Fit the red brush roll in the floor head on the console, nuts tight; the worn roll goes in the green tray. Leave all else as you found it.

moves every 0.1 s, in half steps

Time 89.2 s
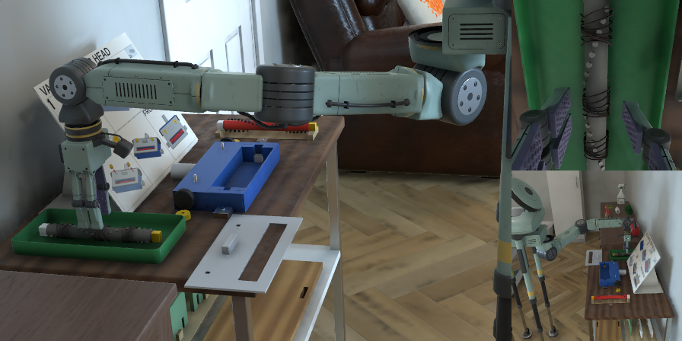C522 R417651601500600500527500596050e505596578

R561438493e548454455
R593470493e570464429
R610492499e579474423
R608498513e575478437
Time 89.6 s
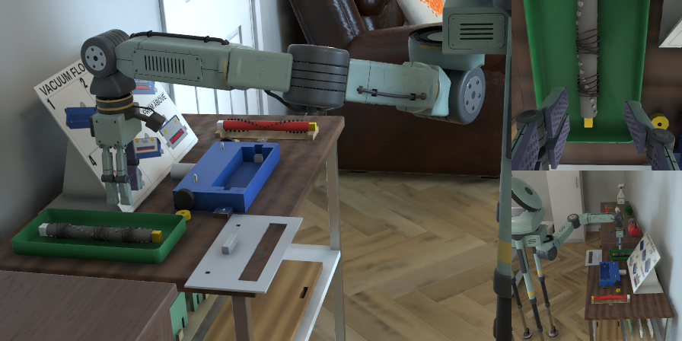C522 R435642600499600499527501596052e519587565

R602502536e557496452
R593502558e537510466
R577502579
R560502591
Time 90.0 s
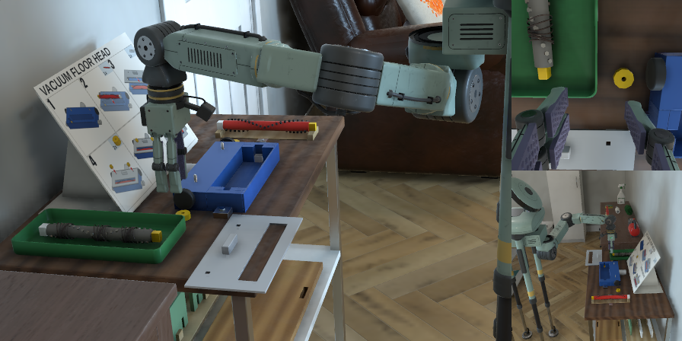C522 R454642611499600499527501596052e528586558

R546502600e476488523
R538502607e462502530
R537502610e451518534
R535502606e452512538
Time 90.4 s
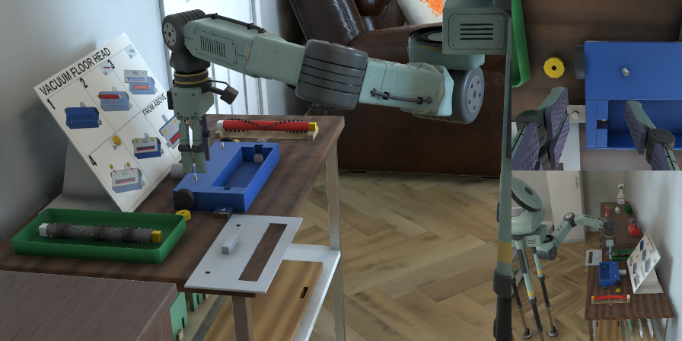C522 R463642633499600499527501596052e521587564

R535500606e453496548
R535500604e457488553
R536502608e454494561
R535502606e446516564
